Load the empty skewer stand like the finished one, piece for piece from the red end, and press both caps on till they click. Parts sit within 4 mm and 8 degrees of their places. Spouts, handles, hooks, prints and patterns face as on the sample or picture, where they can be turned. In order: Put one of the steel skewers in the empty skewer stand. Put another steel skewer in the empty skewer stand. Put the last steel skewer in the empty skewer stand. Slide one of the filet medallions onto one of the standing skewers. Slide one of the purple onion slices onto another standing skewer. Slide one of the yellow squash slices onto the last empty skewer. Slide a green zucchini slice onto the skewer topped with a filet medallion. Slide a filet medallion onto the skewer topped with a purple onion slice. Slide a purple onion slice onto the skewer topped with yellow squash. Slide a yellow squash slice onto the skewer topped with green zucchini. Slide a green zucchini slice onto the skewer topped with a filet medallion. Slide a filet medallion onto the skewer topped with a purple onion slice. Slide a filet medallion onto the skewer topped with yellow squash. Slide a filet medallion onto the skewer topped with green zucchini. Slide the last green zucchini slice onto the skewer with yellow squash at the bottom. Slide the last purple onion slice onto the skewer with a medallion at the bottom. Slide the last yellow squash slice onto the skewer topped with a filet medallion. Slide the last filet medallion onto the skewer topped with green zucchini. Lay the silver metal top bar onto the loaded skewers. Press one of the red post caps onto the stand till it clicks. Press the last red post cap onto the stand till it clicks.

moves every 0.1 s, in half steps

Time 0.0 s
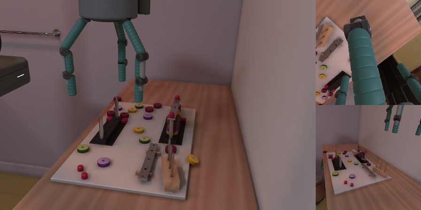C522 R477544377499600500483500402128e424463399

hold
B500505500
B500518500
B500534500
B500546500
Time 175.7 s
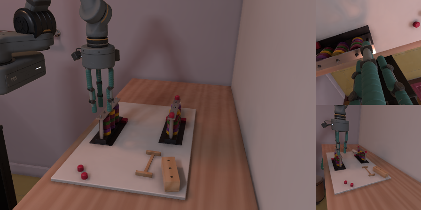C522 R454587459500600501526501404038e428463474

R495516402498510500500e515518437
R495530406498512500500
R495542406498512500500
R495550406498510500496
R495550408498508500500
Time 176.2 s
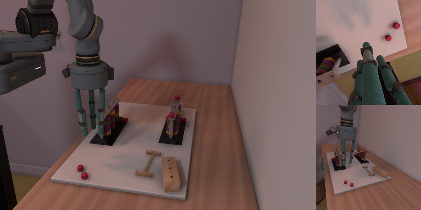C522 R453596434500600501517501401032e434470453

R495548410498508500500
R495544418498508500500
R496540430498508500500
R497528450498506500500
R498516470498504498500
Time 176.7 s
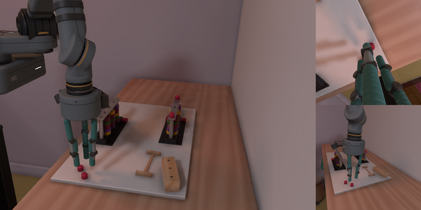C522 R451607414499600501510501400031e437480434

R497506486
hold
hold
hold
R500514502
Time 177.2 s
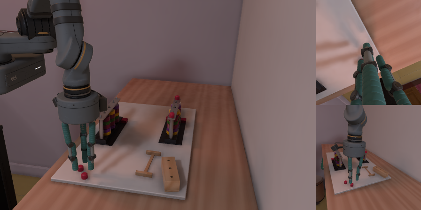C522 R451608412500600500509500400031e437480432

R498528502
R498536502
R500536502
R500528500
R500516500500500500500
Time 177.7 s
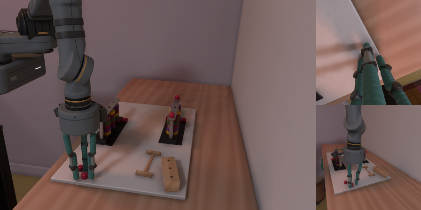C522 R451616412500600500509500400031e440487429

hold
hold
R500500500500500500468
hold
hold
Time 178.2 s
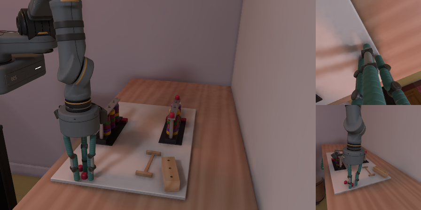C522 R451617412500600500509500400024e440488428

hold
hold
hold
hold
hold
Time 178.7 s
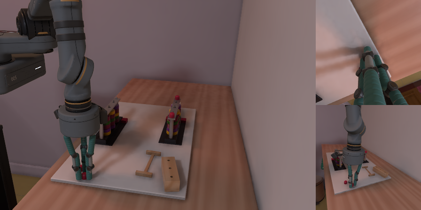C522 R451617412500600500509500400016e440488428

R500496500
R500484500
R500468506
R501450526500498500500
R505438548500496500500
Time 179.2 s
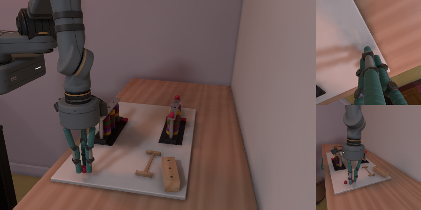C522 R451610414501600500509500400016e438482433

R508440570500494502500
R509446586502492502500
R509452592502492500500
R511452594502494500500e477464591
R511452594500494500500
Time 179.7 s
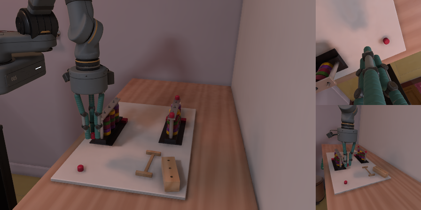C522 R454596436500600500515500401016e434469455

R509454592500492500500
R509462594502490502500
R511472596502490502500
R512484600502492500500
R512494604502492500500
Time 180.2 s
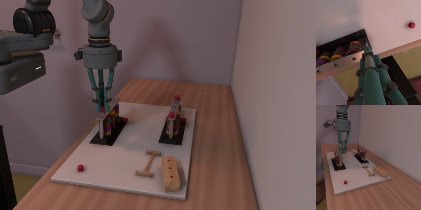C522 R456587459500600499523499403016e427463477

R512500604502492500500
R512500604502492500500
R510500604502492500500
R510498602502492500500
R511498594502492498500
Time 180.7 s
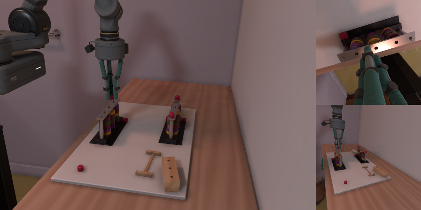C522 R460586490499600499530499405016e426464494

R508500580502492498500
R507500558
R504500536502498500500
R501504516
R502508504
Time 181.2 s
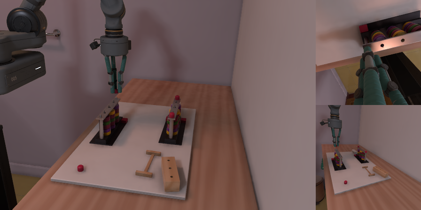C522 R461586504500600500534500406016e426465501

hold
hold
hold
hold
R500508498
R502516496
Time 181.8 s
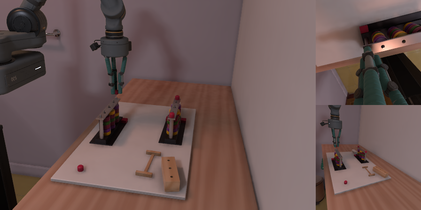C522 R461587504500600500534500406016e427466501

R502518496
R500516498
R500516500
R498514500
R500510500
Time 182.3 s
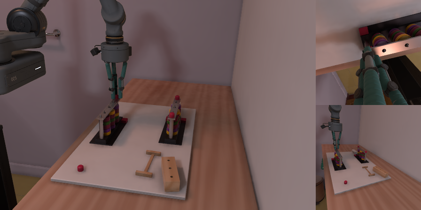C522 R461592503500600500534500406016e430468501

hold
hold
R500510500
R500516500
R500522500
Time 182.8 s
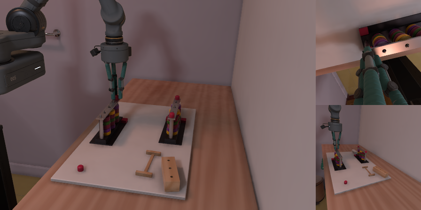C522 R461592503501600500534500406016e431468501

R500526500
R500526498
hold
hold
R500518498
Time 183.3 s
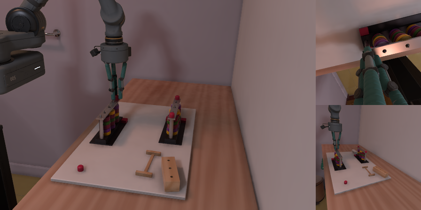C522 R461592503501600500534500406016e431468501

R500512498
R500504498
R500498498
R500496498
hold
hold
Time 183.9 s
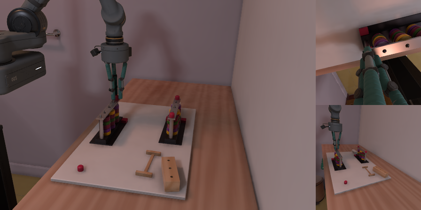C522 R461592503500600500534500406016e430468501

R500496498500500500510
hold
hold
hold
hold
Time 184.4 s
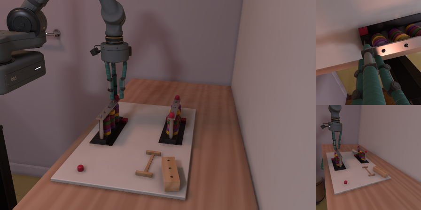C522 R461592503500600500534500406026e430468501

hold
R500492500
R498476500
R495464482
R491460452
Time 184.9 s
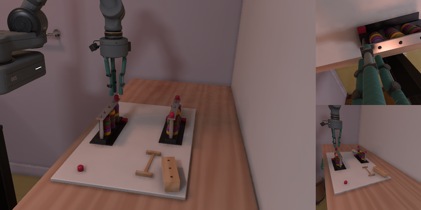C522 R461587502500600500534500406026e427465500

R488470423
R485488403e487490451
R482504397500500502503
R480508395498500502503
R482508393
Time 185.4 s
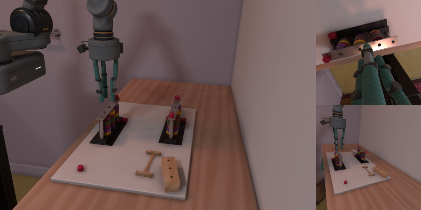C522 R456584474500600501534501406029e424462486

R482508393498500500500
R482514395
R480522397
R480532401
R483544405
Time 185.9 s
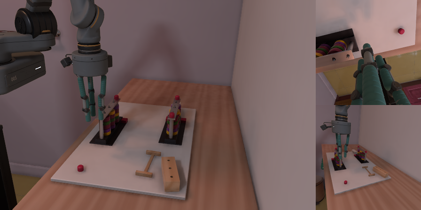C522 R451590447500600501534501406029e428464466

R485552409
R485558411
R485558417
R486552425
R489540439
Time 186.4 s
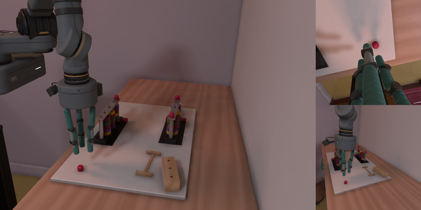C522 R447605425500600501534501406029e435475441

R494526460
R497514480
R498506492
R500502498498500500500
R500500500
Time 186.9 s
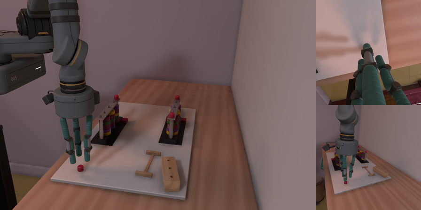C522 R446608420500600500534500406029e436478435

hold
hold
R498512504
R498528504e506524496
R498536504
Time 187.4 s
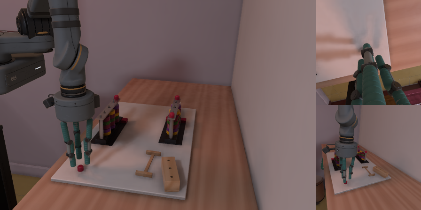C522 R446612421500600500534500406029e436481435

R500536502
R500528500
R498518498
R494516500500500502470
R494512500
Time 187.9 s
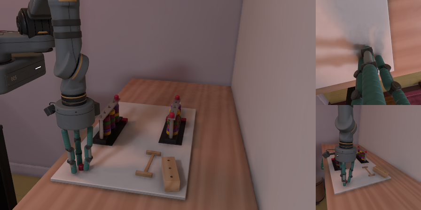C522 R446617421500600500535500406026e438486433

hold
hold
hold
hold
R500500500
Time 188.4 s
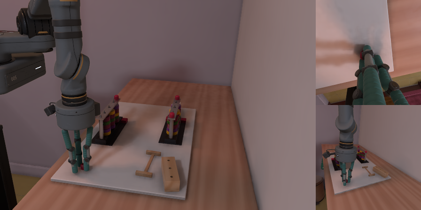C522 R446617421500600500535500406021e438486433

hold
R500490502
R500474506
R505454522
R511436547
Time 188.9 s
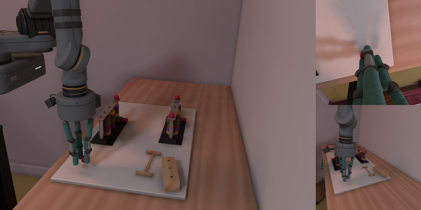C522 R446612423500600500535500406020e437481437

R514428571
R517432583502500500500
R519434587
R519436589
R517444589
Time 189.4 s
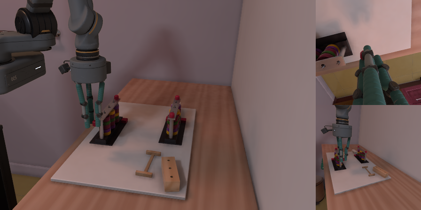C522 R451591447500600499534499406020e431466462

R519456587
R516470573
R511486549
R506498528
R503506510
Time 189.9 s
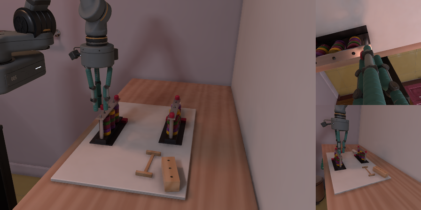C522 R454586461500600500534500406020e427462475

R502508502
hold
hold
hold
R494502496
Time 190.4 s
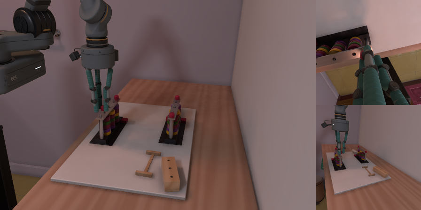C522 R454587461500600500534500406020e428462475

R490506493e494506498
R489508491e494508498
R492508492e500508496
R496510496e502506498
R498512498
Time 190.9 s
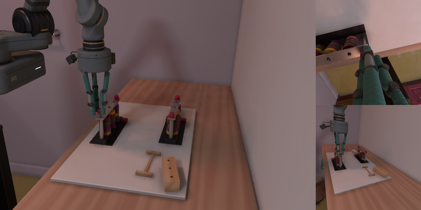C522 R452590459500600500534500406020e427464474

R500510498
R500510500
R498510500
R500510500
R500506500
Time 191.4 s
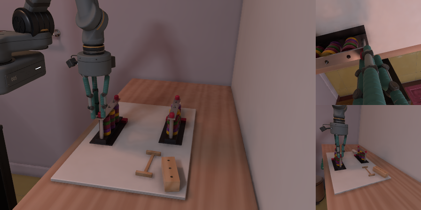C522 R452592459500600500534500406020e429466473

hold
hold
R500502500500500500510
R500502500500500500509
hold
hold
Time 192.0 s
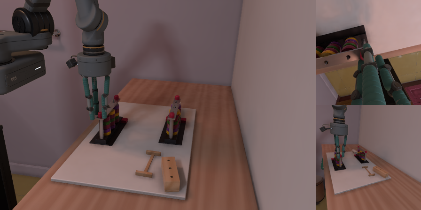C522 R452592459500600500534500406030e429466473

hold
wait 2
R504498504
R506498508
R509498512
R507500512
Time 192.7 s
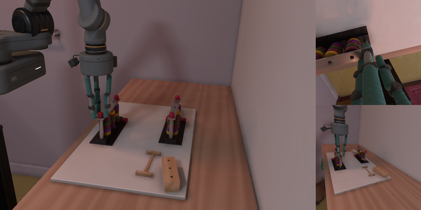C522 R454592461500600500535500406030e429466474

R504500506
hold
hold
R500500500500500500470
hold
hold
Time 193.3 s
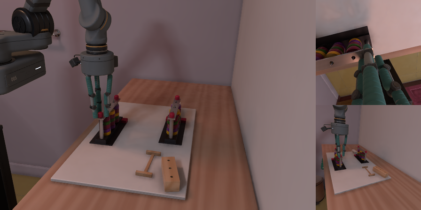C522 R454592461500600500534500406026e430466475

hold
hold
hold
hold
hold
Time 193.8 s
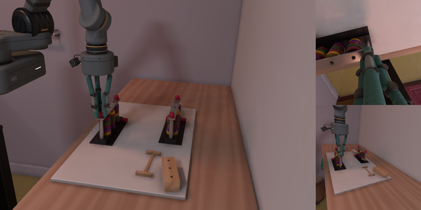C522 R454592461500600500535500406016e430466475

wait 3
R500502500
R500504500
hold
hold
R500510500
R500516500
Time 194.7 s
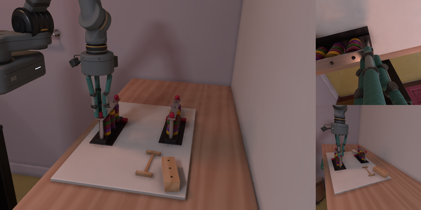C522 R454592461500600500534500406016e430466475

R500522500
R500528500
hold
hold
hold
R500520500
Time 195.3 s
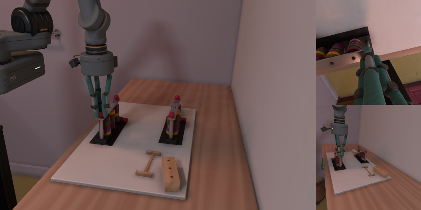C522 R454592461501600500534499406016e430466474

R500512500
R500504500
R498498500
hold
hold
hold
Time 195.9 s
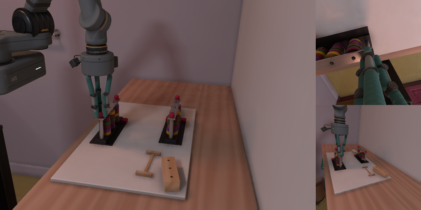C522 R454592461500600500535500406016e430466475

hold
R498498500500500500510
hold
R500498500
hold
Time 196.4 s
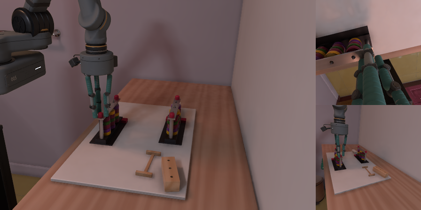C522 R454592461500600500535500406026e429466475

R502492500
R500476500
R496456504500500500504
R493440512
R489440523500500500515
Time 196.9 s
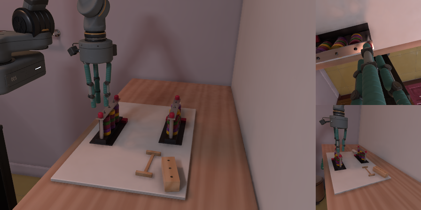C522 R453583462500600500534500406030e423461479

R484452533
R480464539500500502521
R478468543
R482472539502500500511
R486478529502500500500
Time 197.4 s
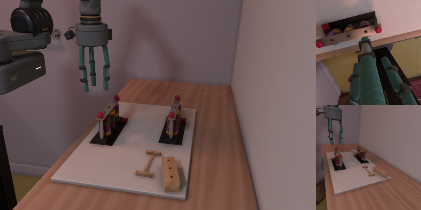C522 R448572472501600500534499406058e409456488

R491488517
R496496506
hold
hold
hold
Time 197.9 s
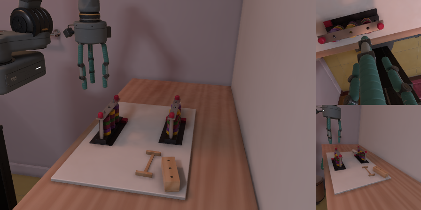C522 R447571474500600500534500406060e407456489

hold
hold
hold
hold
hold
